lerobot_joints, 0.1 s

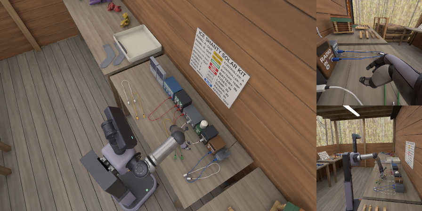R joints 104 8 25 87 94 81 41, 493 -235 888, 49 -50 -71, -72 -70 -1, 15, tips 12 20 105, 12 58 106, 5 36 62, -8 34 55. Torso joints 834. Base. Camera -48 -391 2340, 37 35 -86, 70 -71 1
{"j1.pos": 103.8, "j2.pos": 8.0, "j3.pos": 24.5, "j4.pos": 86.9, "j5.pos": 93.8, "j6.pos": 81.5, "j7.pos": 41.0, "grip.pos": 18, "thumb_x.pos": 12.2, "thumb_y.pos": 20.2, "thumb_z.pos": 104.5, "index_x.pos": 12.4, "index_y.pos": 58.5, "index_z.pos": 105.5, "middle_x.pos": 5.4, "middle_y.pos": 36.2, "middle_z.pos": 61.8, "ring_x.pos": -8.2, "ring_y.pos": 34.2, "ring_z.pos": 55.1, "t1.pos": 834.1, "forward.pos": 0.0, "left.pos": 0.0, "turn_left.pos": 0.0}

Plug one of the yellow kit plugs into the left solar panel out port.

{"j1.pos": 95.1, "j2.pos": 2.4, "j3.pos": 32.8, "j4.pos": 67.1, "j5.pos": 113.9, "j6.pos": 96.2, "j7.pos": 47.6, "grip.pos": 18, "thumb_x.pos": 12.4, "thumb_y.pos": 20.2, "thumb_z.pos": 104.5, "index_x.pos": 12.2, "index_y.pos": 58.3, "index_z.pos": 105.4, "middle_x.pos": 5.3, "middle_y.pos": 35.7, "middle_z.pos": 61.3, "ring_x.pos": -8.2, "ring_y.pos": 34.2, "ring_z.pos": 54.5, "t1.pos": 834.1, "forward.pos": 0.0, "left.pos": -0.2, "turn_left.pos": 0.0}
